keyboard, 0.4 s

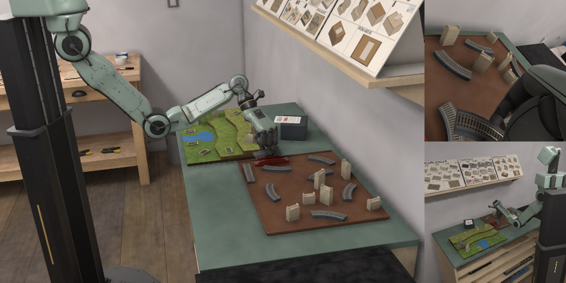R 156 769 1581, 2 100 -1, 56 -2 -83, 13, tips 20 33 149, 21 77 150, 8 53 76, -14 51 68. Base. Camera 876, -3 42 91, 100 6 0

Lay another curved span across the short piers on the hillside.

> a6 r6 w90 q13 x13
